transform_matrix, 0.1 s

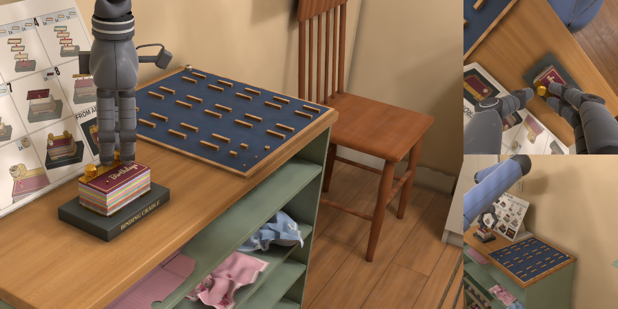R 702 117 893, 0 0 -100, -54 84 0, 26, tips 0 -25 177, 15 24 178, -15 23 178. Camera 264 880 1346, 27 -84 -46, -94 -34 7
matrix: -0.839 -0.544 -0.003 0.702 -0.544 0.839 0.000 0.117 0.003 0.002 -1.000 0.893; gripper: 0.026; thumb: 0.000 -0.025 0.177; index: 0.015 0.024 0.178; middle: -0.015 0.023 0.178

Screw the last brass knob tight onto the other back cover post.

matrix: -0.531 -0.847 -0.002 0.700 -0.847 0.531 0.008 0.120 -0.006 0.006 -1.000 0.893; thumb: 0.000 -0.026 0.176; middle: -0.015 0.022 0.177
